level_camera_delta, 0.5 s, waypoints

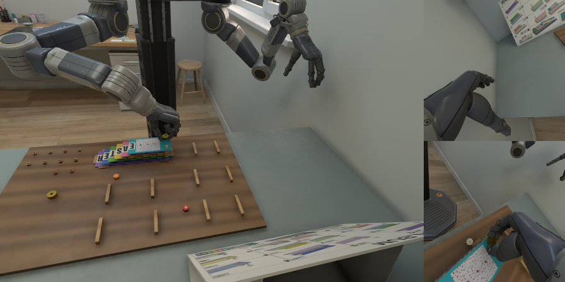R -120 439 576, 0 100 0, 78 0 63, 15, tips 14 31 125, 25 60 126, 7 63 125, -10 41 66, -22 39 60. L 333 279 746, 3 100 -3, -56 4 83, 96, tips 15 12 123, 21 -106 124, 4 -106 125, -13 -107 122, -28 -104 102. Base. Camera 1311, 5 62 79, 100 -8 0

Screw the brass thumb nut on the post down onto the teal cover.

R499500500499582500485t501514496i497493497m499490496r500500495l502500495 L500500500t500500500 B500500500
